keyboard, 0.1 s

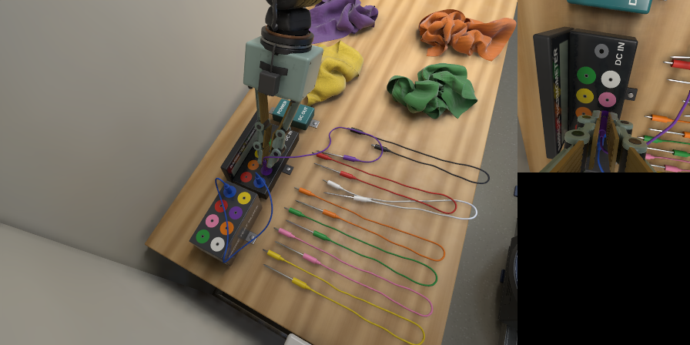R -57 541 344, -24 91 -35, 88 5 -47, 10. Base. Camera 615, -13 87 48, 99 14 0

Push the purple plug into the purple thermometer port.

> f2 x10
